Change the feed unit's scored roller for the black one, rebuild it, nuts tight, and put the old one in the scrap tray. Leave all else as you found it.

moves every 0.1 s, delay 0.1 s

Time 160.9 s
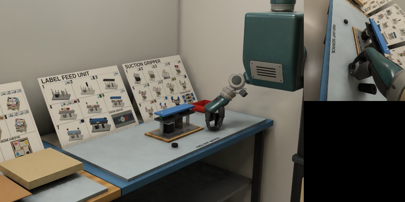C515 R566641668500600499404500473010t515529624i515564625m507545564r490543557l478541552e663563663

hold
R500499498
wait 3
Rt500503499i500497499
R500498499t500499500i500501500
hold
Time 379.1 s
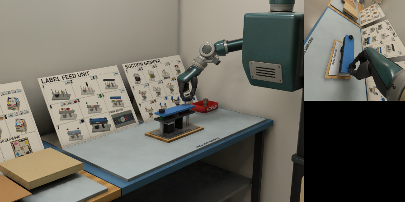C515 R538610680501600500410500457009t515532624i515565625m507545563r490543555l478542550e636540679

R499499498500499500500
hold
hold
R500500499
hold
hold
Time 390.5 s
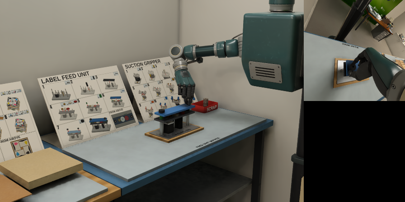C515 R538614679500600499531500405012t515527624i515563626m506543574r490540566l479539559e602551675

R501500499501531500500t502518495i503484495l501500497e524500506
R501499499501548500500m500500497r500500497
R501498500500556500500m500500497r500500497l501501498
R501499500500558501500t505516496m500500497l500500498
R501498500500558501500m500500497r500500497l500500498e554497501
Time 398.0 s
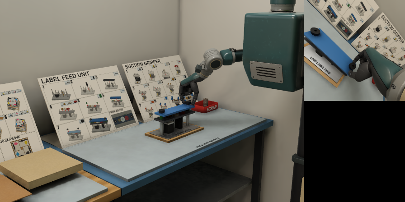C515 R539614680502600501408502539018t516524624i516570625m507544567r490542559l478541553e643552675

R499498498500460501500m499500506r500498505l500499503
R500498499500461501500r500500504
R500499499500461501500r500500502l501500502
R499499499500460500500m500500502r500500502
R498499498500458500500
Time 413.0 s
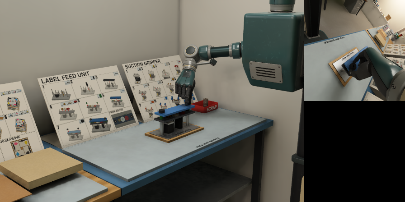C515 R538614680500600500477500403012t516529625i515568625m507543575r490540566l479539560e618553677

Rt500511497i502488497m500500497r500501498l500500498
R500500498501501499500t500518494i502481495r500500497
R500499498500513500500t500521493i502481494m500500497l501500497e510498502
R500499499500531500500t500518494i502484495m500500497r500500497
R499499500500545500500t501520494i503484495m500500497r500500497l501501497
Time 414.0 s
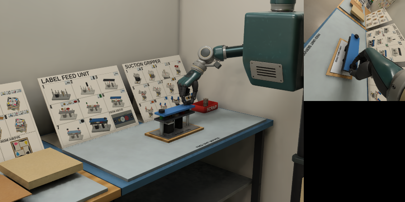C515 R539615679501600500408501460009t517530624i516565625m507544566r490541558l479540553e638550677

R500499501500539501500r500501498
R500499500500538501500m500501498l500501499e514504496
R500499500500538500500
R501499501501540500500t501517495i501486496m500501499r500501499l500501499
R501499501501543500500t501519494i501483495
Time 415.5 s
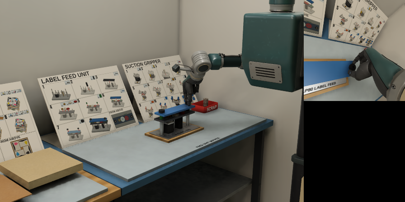C515 R539614680500600500461500592015t518526625i516566625m507545563r490542556l478542551e631563673

R500500498500447499500t499499499
R499499497500447500500
R499500496500448500500t499498500m500500501r500500501l500500501e521476503
R499499497500453501500i500501500m500499503r500499502l500499502e510475505
R499499498500459501500m500499504
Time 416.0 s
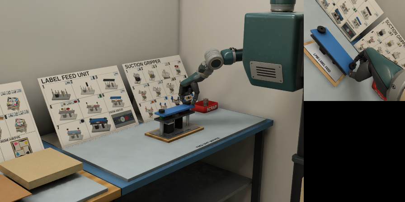C515 R539615680502600501404502527017t517524624i516568625m507544564r490542557l478541552e643551676

R499499499500462501500r500499502
R499499499500462501500m500500501l501500501
R499499498500461501500r500500501
R500499498500459500500m500500502r500500502l501499502
R500499498500455500500t499499500i500501500m500500503l500499502
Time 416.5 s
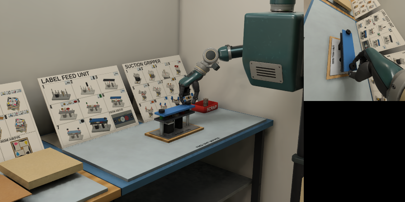C515 R539615680501600501409501459017t517524624i516568625m507544567r490541559l479541554e638550677

R499499498500450500500t498503501i499498501m499500507r500499507l500499506
R499500498500448500500l500499505
R499500497500448499500t499504500i499497500e449502500
R501501497501448499500t500506500i500494500
R501501498501455499500t500506500i501494500m500500501
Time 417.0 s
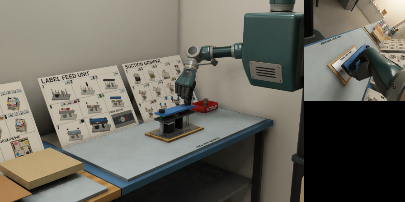C515 R538614679500600500477500403012t515528625i515566625m506544574r490540566l478539559e616553677

R501500499501473499500t500500499i501495500
R501501499501490499500t499504499
R501501499501500499500t500513496i502489496m500500498r500500498l501500498
R501501499501511499500t501521494i503481493m500500497r500500497
R501501500501530499500t501523492i503479492m500500497l501500497e527500503
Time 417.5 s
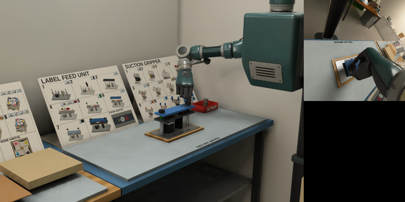C515 R538614679500600500499500400010t516529624i516563625m506544573r490540565l479539559e609553676

R501500500500545500500m500500497r500500497
R501500500500551501500t503522493m500500497r500500497l501500497
R500500500500553501500m500500497
R500499501501553500500t505522493m500500497r499500497l500500498e545492499
R500499501500551501500m500500497l500500498
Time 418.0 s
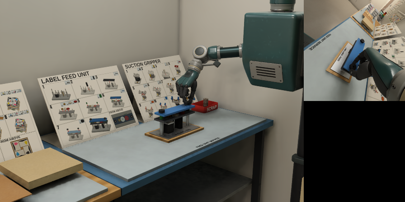C515 R538615679501600500426501432009t514530624i515563625m506544569r491540561l480539555e629553677

R501499500500545501500t504521493m500500497r500501497
R501499500500540501500m500500497l500501498
R500499499501538501500
R501500499501539501500m500501498r499501498e511508495
R501500499500539500500
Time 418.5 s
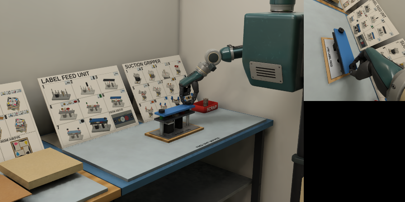C515 R538615680501600500400501509009t515530624i515563625m506544564r490541557l479540552e643550676

R501500500500542500500m500501499r499501499l500501499
R501500500500545500500
R501500500500549500500
R501500500500551500500r500502499l500501500
R501500500501552500500
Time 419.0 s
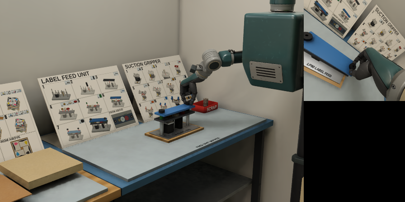C515 R538615680500600499439501579009t515530624i515563625m506545563r490542556l478541551e637560674

R501500500501552500500
R501500500500540500500
R501500499500520499500
R502500499t507522493
hold
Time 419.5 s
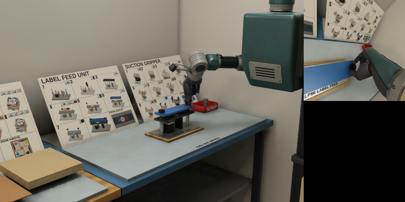C515 R538614680500600500489500599009t512530624i515562625m506545563r490543556l478542551e624567672

Rt508521493i503482493
Rt503510497i501491497
Rt499500500i500500501
R501499499t499499500i500501500
R501498499t499499500i500502500
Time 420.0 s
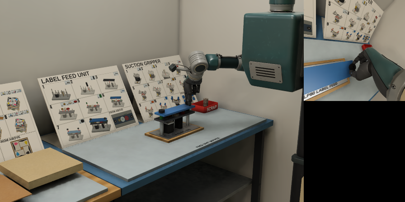C515 R539614680500600500489500599012t513527625i515564626m506545563r490543556l478542551e624567672

R501496499t499499499i500502499
R500493498t499498500i500503500
R500486497500496500500t501495500i500506500m500500503r500499502l500500502
R502477495500489500500t502500500i500502500m500499507r500498506l501498505
R506472493500485500500t502496500i500506500m500500506r500498504l500499503e519481508
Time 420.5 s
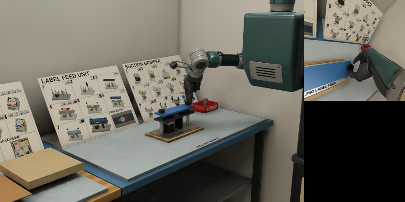C515 R539609680501600500482500598019t513523624i515569625m506545566r490542558l478541553e625565673

R510471491501483500500t502492500i500510500m500500504r500498506l501498505
R515475487500482500500t501486500i500515500m500500502r500499505
R518478485500482500500t501484500i500516500m500499504l501499504
R520481483500482500500t500488500m500499504r500500502
R521484482500482499500r500500501
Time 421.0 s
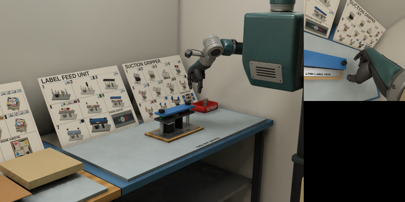C515 R546597675500600501455499590042t515509625i515586625m506544572r490540565l479539559e636557675

R523486481500482499500r500500501
R523488481500483500500
R521492483500485500500
R516498487500488500500
R509502491499492500500
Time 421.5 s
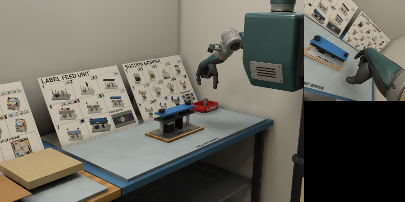C515 R558592666500600501430499571047t515504624i515589625m506543574r490540566l479539559e655548673

hold
hold
hold
hold
hold
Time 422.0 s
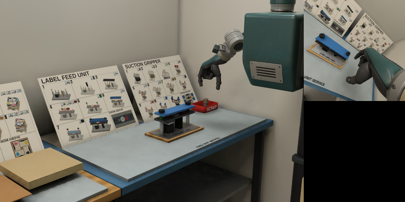C515 R559592665500600500428500569047t515504624i515589625m506543574r490540566l479539559e657547672

hold
hold
hold
hold
hold
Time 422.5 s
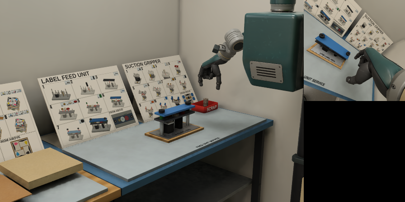C515 R559592665500600500428500569047t515504624i515589625m506543574r490540566l479539559e657547672

done
